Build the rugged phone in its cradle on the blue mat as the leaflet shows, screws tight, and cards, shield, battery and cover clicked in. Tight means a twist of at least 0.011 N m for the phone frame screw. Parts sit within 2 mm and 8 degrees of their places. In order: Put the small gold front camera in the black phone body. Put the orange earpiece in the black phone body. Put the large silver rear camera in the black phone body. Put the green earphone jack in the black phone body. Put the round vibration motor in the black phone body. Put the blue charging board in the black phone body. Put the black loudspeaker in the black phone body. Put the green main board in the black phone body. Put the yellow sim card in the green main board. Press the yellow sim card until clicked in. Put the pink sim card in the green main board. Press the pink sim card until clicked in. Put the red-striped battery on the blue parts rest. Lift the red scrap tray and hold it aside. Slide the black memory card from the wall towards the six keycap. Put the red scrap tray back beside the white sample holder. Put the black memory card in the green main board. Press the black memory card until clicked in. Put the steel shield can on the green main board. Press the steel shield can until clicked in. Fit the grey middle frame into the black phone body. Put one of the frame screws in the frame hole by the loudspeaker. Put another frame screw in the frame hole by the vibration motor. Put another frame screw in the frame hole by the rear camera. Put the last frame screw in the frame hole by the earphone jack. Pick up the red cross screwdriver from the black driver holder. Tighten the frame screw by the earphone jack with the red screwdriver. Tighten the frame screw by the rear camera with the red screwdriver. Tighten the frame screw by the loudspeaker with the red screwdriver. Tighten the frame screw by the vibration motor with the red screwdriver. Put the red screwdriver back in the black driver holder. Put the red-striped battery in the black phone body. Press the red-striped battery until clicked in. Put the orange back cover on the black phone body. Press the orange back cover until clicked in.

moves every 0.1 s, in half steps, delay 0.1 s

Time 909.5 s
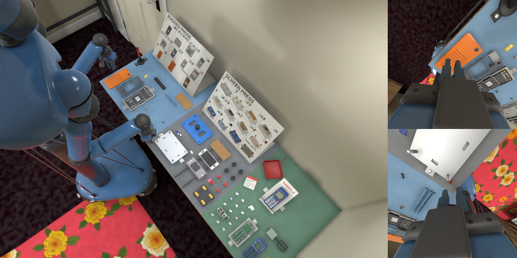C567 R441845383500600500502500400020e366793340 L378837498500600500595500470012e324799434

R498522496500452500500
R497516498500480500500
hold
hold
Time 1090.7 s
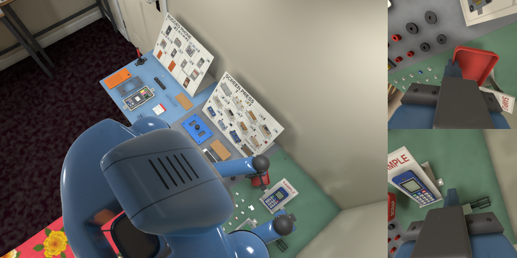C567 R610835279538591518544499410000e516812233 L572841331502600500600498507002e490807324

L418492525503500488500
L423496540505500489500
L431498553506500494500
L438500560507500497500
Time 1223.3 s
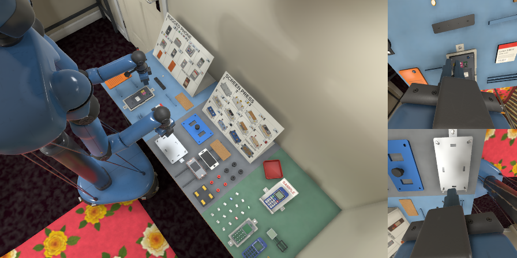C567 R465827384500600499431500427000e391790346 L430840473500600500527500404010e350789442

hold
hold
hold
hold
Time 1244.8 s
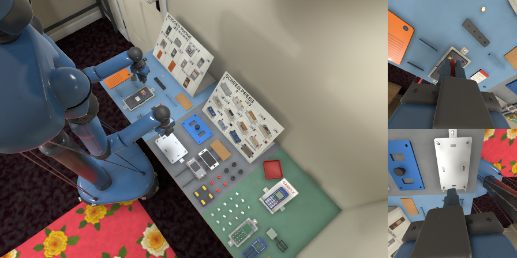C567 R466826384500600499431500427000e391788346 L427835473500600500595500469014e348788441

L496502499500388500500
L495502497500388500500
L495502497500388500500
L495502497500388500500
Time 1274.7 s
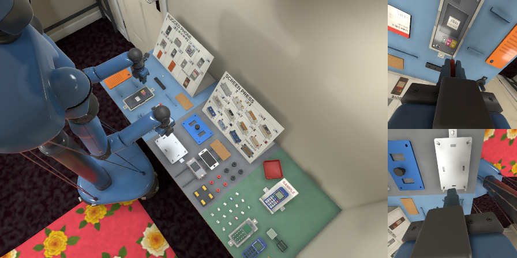C567 R466826384500600499431499427000e391788346 L427835472500600500416500554014e347788441

L501502496500388500500
L499502497500388500500
L499502497500386500500
L499502497500386500500
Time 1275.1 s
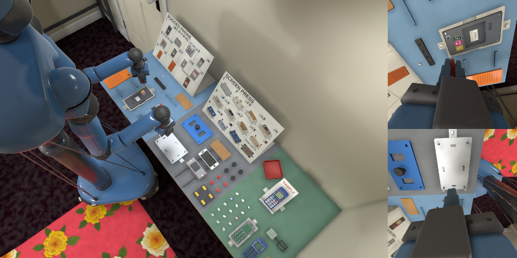C567 R466826384500600499431500427000e391788346 L427835472500600500404500472014e348788441

L499500497500388500500
L498500499500388500500
L500502500500388500500
L498502499500388500500
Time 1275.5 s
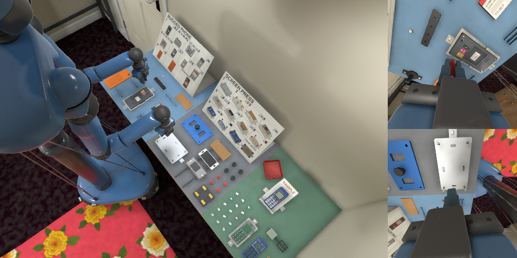C567 R466826384500600499431500427000e391788346 L427835472500600500459500409014e348788441

L497502501500388500500
L497502501500386500500
L498502499500388500500
L497502498500386500500
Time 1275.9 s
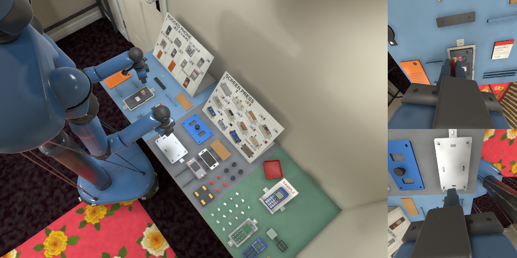C567 R466826384500600499431500427000e391788346 L427835473500600500543500410014e348788441

L496502499500386500500
L496502499500388500500
L497502498500388500500
L495502497500386500500
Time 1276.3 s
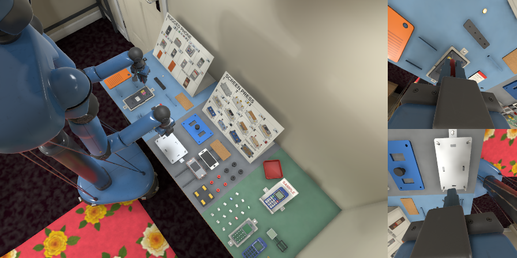C567 R466826384500600499431500427000e391788346 L427835473500600500597500474014e348788441

L495502497500388500500
L497502498500388500500
L497502498500394500500
L497502498500434500500
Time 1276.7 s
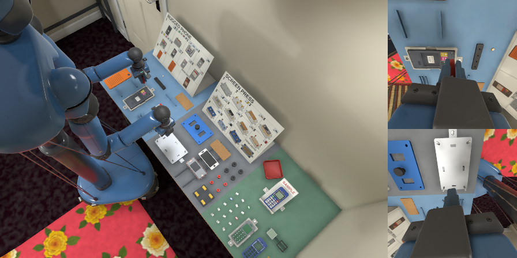C567 R466826384500600499431500427000e391788346 L427835473500600500583500556014e347788441

L497506498
L497506498
L497508498502500501500
hold
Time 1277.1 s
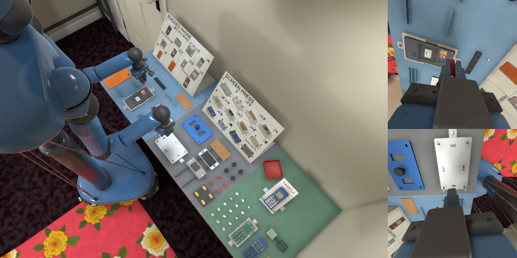C567 R465826384500600499431500427000e391788346 L427835473500600500570500571014e347788441

hold
hold
L497508498500520500500
L496508499500554500500
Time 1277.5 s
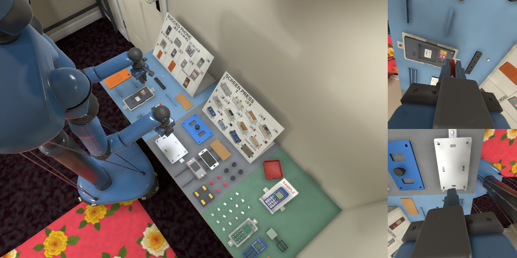C567 R465826384500600499431500427000e391788346 L427835473500600500571500570014e347788441

L496506499500578500500
L496506499500584500500
L498508496502584501500
L498508496502572501500
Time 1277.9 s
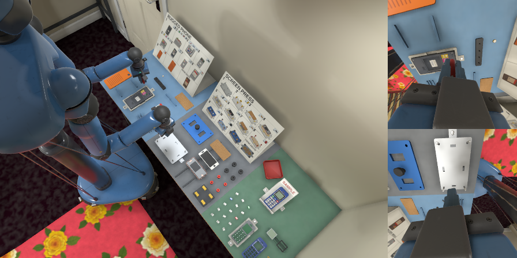C567 R466826384500600499431500427000e391788346 L427835473501600500598499521014e347788441

L497508498500540500500
hold
hold
L498508496501504503500
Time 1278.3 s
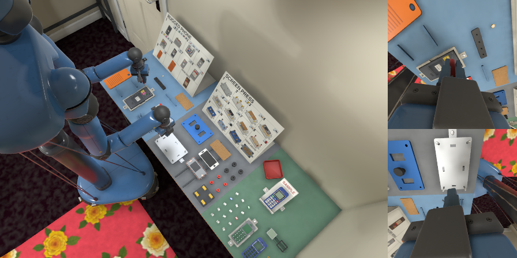C567 R465826384500600499431500427000e391788346 L427835473501600500600499497014e347788441

L499508497501532503500
L498508496500564500500
L498508496498580499500
L499508494500586500500
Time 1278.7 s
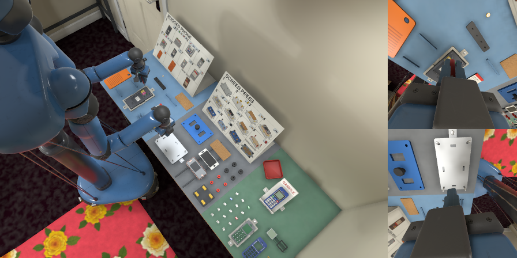C567 R465826384500600499431500427000e391788346 L427835473500600500594500466014e348788441

L499508494500586500500
L501508496499564502500
L499508497499530502500
hold
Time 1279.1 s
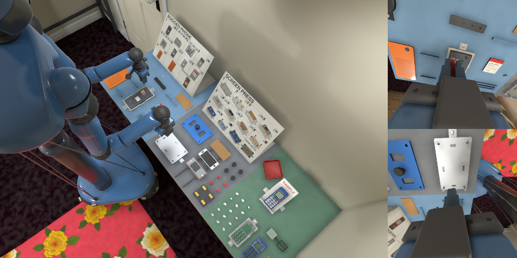C567 R465826384500600499431500427000e391788346 L427835473500600500565500424014e348788441

hold
L497508498498510499500
L497508498498540499500
L498508496500570500500
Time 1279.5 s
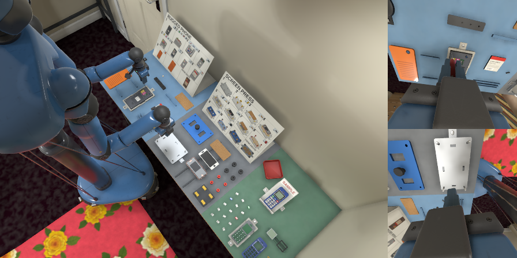C567 R465826384500600499431500427000e391788346 L427835473500600499559500419014e348788441

L498508496500582500500
L497508498500586500500
L495508497500582500500
L494508498500554500500
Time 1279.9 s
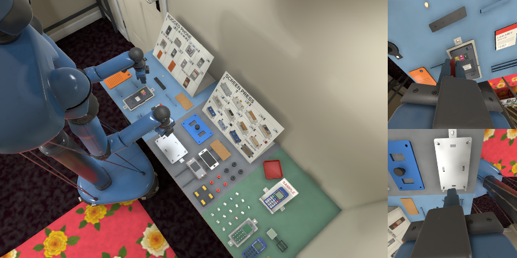C567 R466826384500600499431500427000e391788346 L428835473500600499502499400014e348788441

hold
hold
L495508497502502501500
L496498499500500500500
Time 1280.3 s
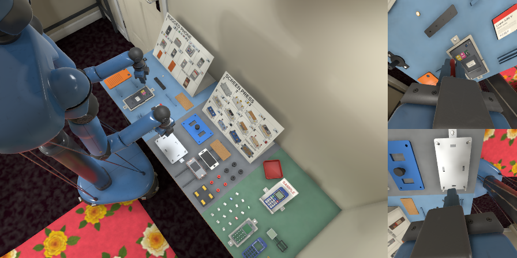C567 R465826384500600499431500427000e391788346 L428835473500600499486499401014e348788441

L496496499500500500500
L498496496502496501500
L496498495502460501500
L497498498500418500500
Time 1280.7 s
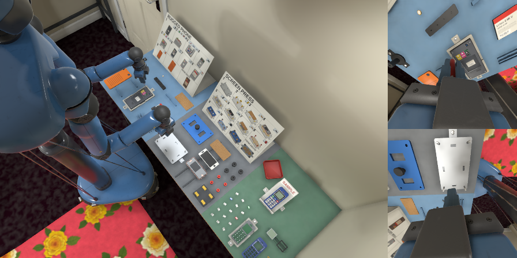C567 R466826384500600499431499427000e391788346 L427835473500600500492500400014e348788441

L497500498500398500500
L496502499500392500500
L496502499500392500500
L496502499500392500500
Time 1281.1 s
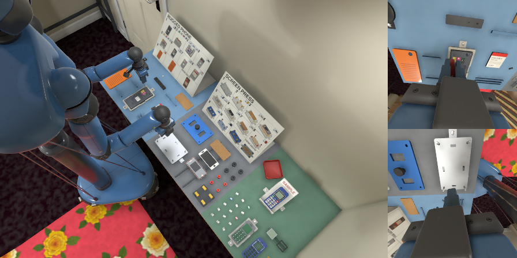C567 R466826384500600499431500427000e391788346 L427834473500600500564500423014e348788441

L496502499500392500500
L497502498500392500500
L497502498500394500500
L497502498500392500500
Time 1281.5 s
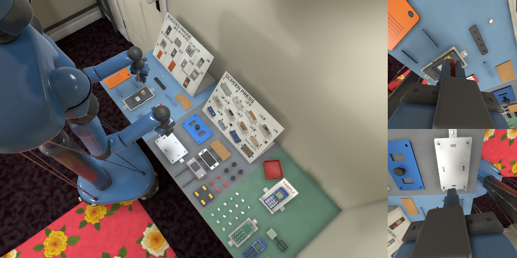C567 R466826384500600499431500427000e391788346 L427834473500600500600500495014e348788441

L495502497500392500500
L495502497500392500500
L498502496502392501500
L498502496502392501500
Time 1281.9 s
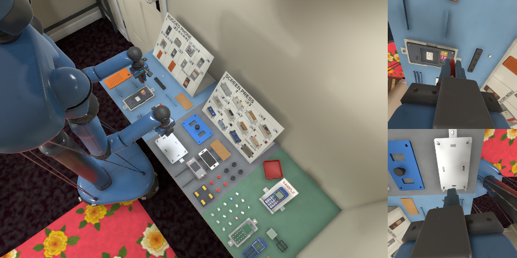C567 R466826384500600499431500427000e391788346 L426834473500600500571500570014e347788441

L496502495501392498500
L494502494501398498500
L496500495500434500500
L497500498500476500500
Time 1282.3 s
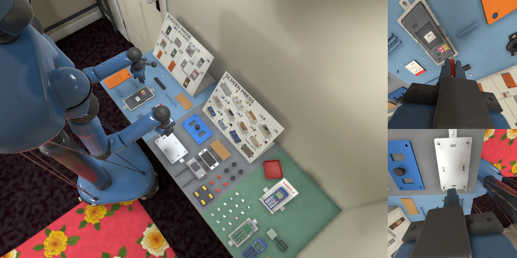C567 R466826384500600499431500427000e391788346 L426834473500600500502500600014e347788441

L498502499500496500500
hold
hold
hold
hold
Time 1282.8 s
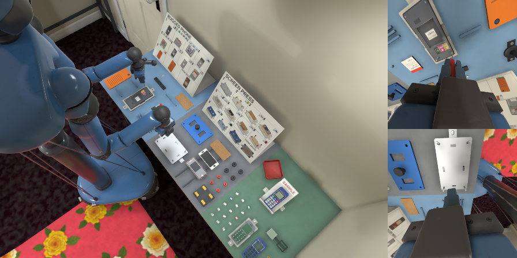C567 R466826384500600499431500427000e391788346 L426834473500600500497500600014e347788441

hold
L498504496
L499508497
L499510497
L499508497
L498508496
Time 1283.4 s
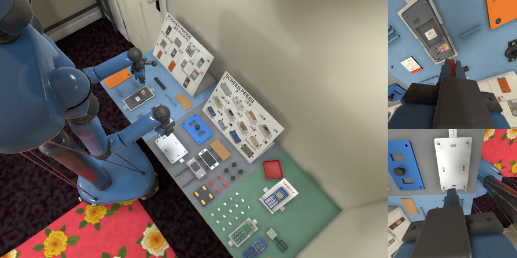C567 R466826384500600499431500427000e391788346 L426835473500600500497500600014e347788441

L497510498
hold
hold
hold
L497508498500518500500
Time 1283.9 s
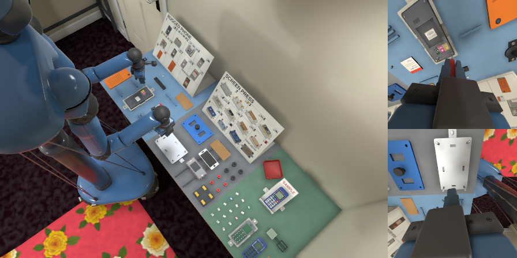C567 R465826384500600499431500427000e391788346 L426835473500600500497500600014e347788441

L497508498500552500500
L498508496500576500500
L499508497500574500500
L499508497500562500500
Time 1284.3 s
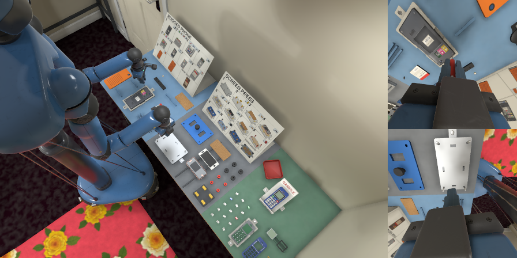C567 R465826384500600499431500427000e391788346 L426835473500600500531499595014e347788441

L498506499500556500500
L498506499500552500500
L498506499500534500500
L498506499500514500500
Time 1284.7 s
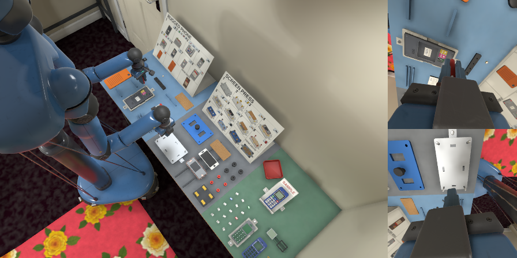C567 R465826384500600499431500427000e391788346 L426835473500600500568500573014e347788441

hold
hold
L498508499500516500500
L498508499500550500500
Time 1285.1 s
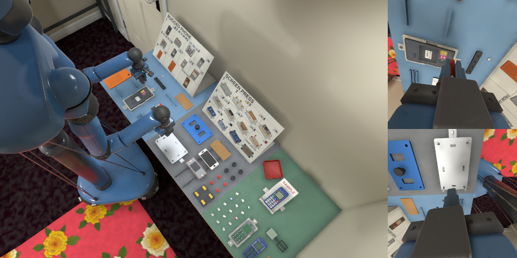C567 R465826384500600499431500427000e391788346 L426835473500600500572500569014e347788441

L500506500500574500500
L498506499500582500500
L498508499500584500500
L498506499500574500500
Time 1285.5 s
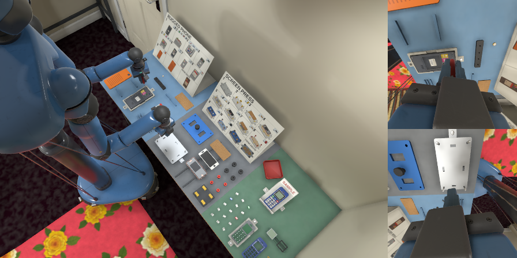C567 R465826384500600499431500427000e391788346 L427836473500600500596500527014e348788441

L496506499500542500500
L496506499501514498500
hold
hold
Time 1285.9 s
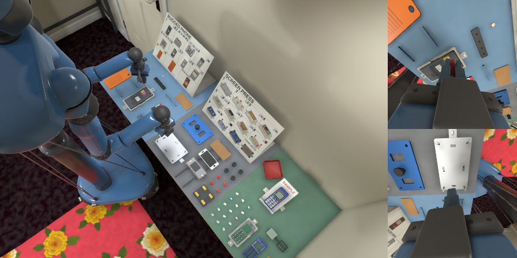C567 R466826384500600499431500427000e391788346 L427836473501600500600499493014e347788441

L496506499500508500500
L498506496502528501500
L498506496502546501500
L499508497499554502500
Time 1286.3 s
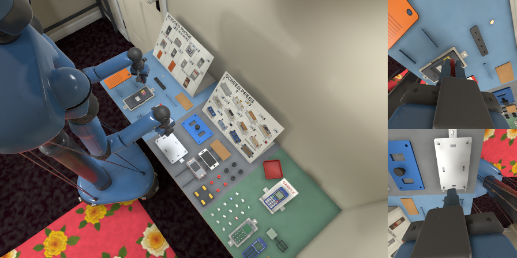C567 R466826384500600499431500427000e391788346 L427836473501600500599499483014e347788441

L499508497499558502500
L498508496500570500500
L498506496500582500500
L498506496500564500500
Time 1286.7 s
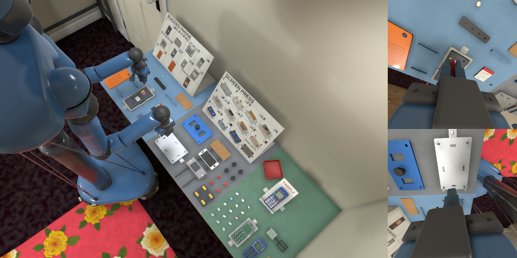C567 R465826384500600499431500427000e391788346 L427836473500600500581500442014e348788441

L498506496500528500500
hold
hold
hold
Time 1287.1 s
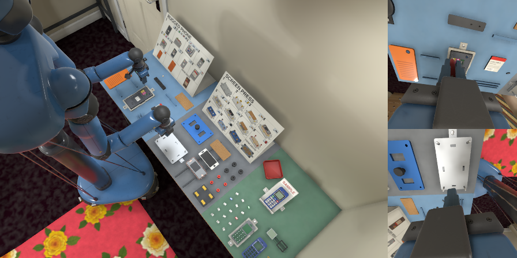C567 R465826384500600499431500427000e391788346 L427836473500600500562500422014e348788441

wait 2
L498508496500522500500
L496508495500556500500
L496508495500578500500
L498508496499584502500
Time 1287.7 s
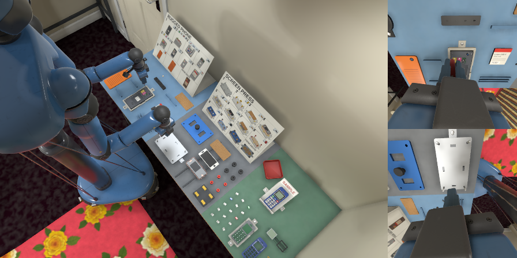C567 R465826384500600499431500427000e391788346 L427836473500600500539500408014e348788441

L498508496499586502500
L496508495500572500500
L496508495500540500500
hold
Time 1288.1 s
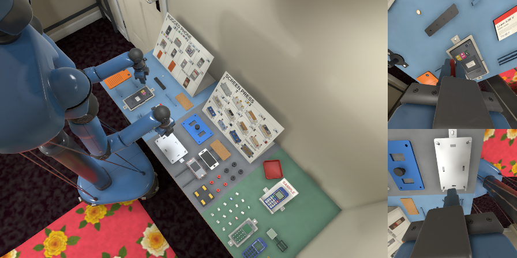C567 R465826384500600499431500427000e391788346 L427836472500600500486500401014e348788441

hold
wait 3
L497498498500498500500
L495498497498496499500
L497500498497490501500
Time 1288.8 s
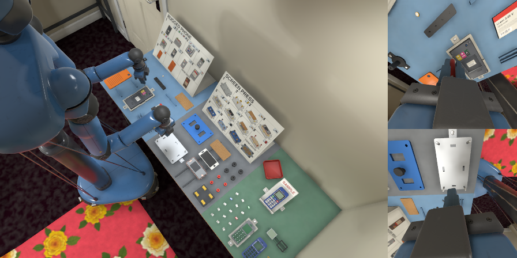C567 R466826384500600499431500427000e391788346 L427836472500600500484500401014e348788441

L497500498500482500500
L499500497502474501500
L498500496500472500500
L499494497500482500500
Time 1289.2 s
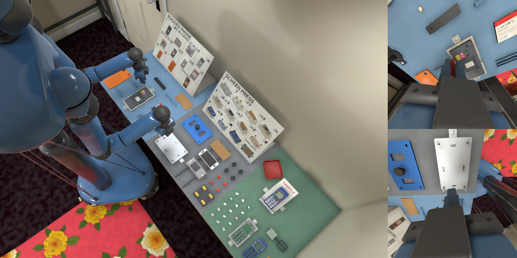C567 R466826384500600499431500427000e391788346 L427835472500600500498500400014e348788441

L497492498500486500500
L501494496500452500500
L503498492500410500500
L507500486500392500500
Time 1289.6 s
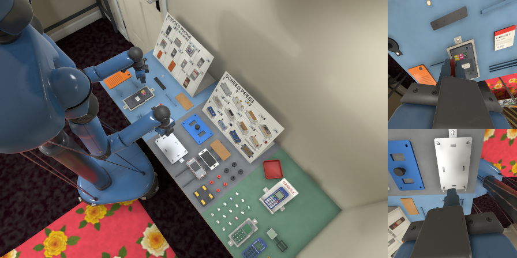C567 R466826384500600499431500427000e391788346 L427834472500600499521499402014e348788441

L512502479500388500500
L515502474500388500500
L517502471500388500500
L517502471500388500500
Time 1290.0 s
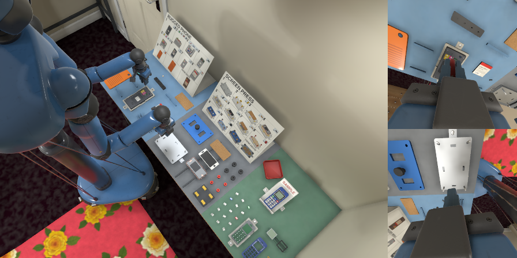C567 R466826384500600499431500427000e391788346 L430833469500600499587500451014e350787441

L517502471500388500500
L515502474500388500500
L512500475500386500500
L508500481500386500500
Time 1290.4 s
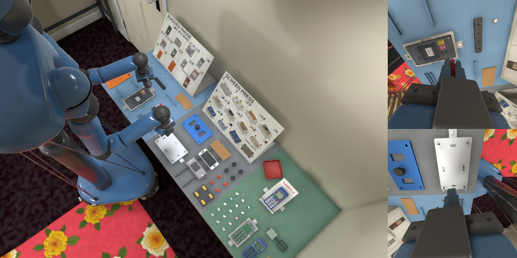C567 R466826384500600499431499427000e391788346 L435834463500600500594500534014e353787440

L504502486500388500500
L499502490500388500500
L497502493502396501500
L498502496502436501500
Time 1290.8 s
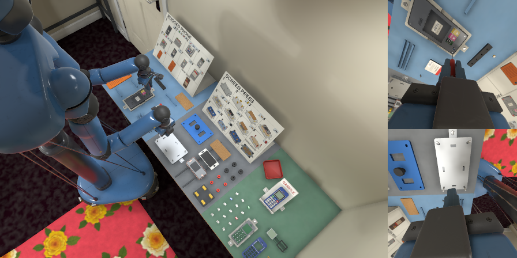C567 R466826384500600499431499427000e391788346 L436834460500600499535500594014e354787440

L497500498501478498500
L495500497501496498500
hold
hold
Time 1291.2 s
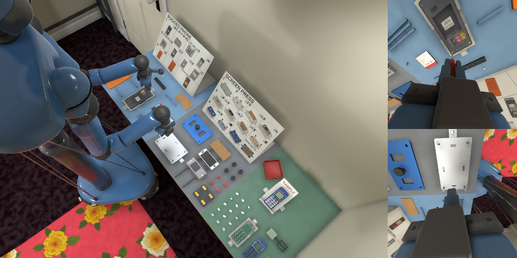C567 R466826384500600499431499427000e391788346 L436833460500600500507500600014e353787440

hold
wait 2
L499506497
L499510497
L498510499
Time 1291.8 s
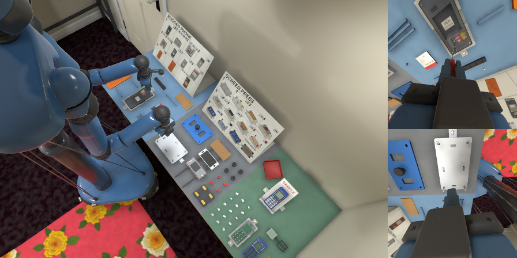C567 R466826384500600499431500427000e391788346 L436834460500600500507500600014e353787440

L498508499
L497508498
L495508497
hold
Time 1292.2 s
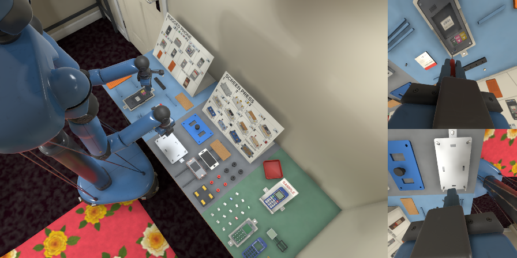C567 R465826384500600499431500427000e391788346 L436835460500600500507500600014e353787440

hold
L497508498499504502500
L497508498499522502500
L498508499499542502500
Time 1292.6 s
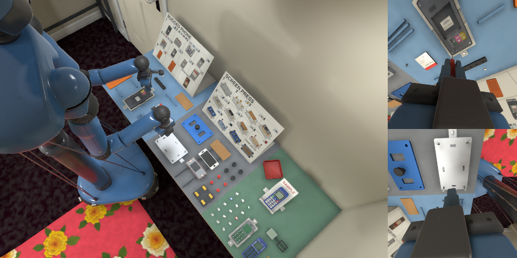C567 R465826384500600499431500427000e391788346 L436835460500600500510500599014e353787440

L498508499500550500500
L498506499500554500500
L497508501500566500500
L497508501500578500500
